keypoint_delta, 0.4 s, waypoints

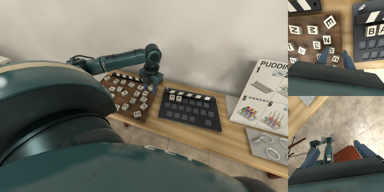R 409 261 -94, 0 100 1, 71 1 -71, 110. L 32 426 437, -2 100 1, 79 2 -62, 42. Base. Head 45 47. Camera 507, 0 74 68, 100 0 0

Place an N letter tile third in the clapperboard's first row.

R500500500 L388501509512499543487499449 B500500500
